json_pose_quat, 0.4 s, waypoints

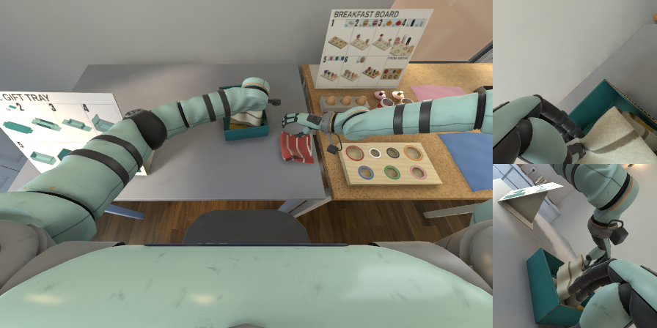R 459 -160 922, 20 36 -91, 46 79 41, 47, tips 13 9 105, 18 69 106, 3 69 106. L 589 -5 925, 20 5 -98, -95 -22 -20, 0, tips 10 -38 101, 17 -48 105, 5 -51 106. Base. Head 0 60. Camera 96 -2 1403, 43 0 -90, 0 -100 0
{"right": {"position": [0.459, -0.160, 0.922], "rotation": [0.052, 0.257, 0.944, 0.203], "gripper": 0.047, "thumb": [0.013, 0.009, 0.105], "index": [0.018, 0.069, 0.106], "middle": [0.003, 0.069, 0.106]}, "left": {"position": [0.589, -0.005, 0.925], "rotation": [0.081, -0.779, 0.618, -0.063], "gripper": 0.000, "thumb": [0.010, -0.038, 0.101], "index": [0.017, -0.048, 0.105], "middle": [0.005, -0.051, 0.106]}, "base": [0.000, 0.000, 0.000], "head": [0.000, 1.052]}

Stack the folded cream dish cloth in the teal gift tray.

{"left": {"position": [0.577, -0.007, 0.899], "rotation": [0.081, -0.768, 0.632, -0.064], "thumb": [0.016, -0.059, 0.090], "index": [0.016, -0.030, 0.095], "middle": [0.004, -0.038, 0.099]}}
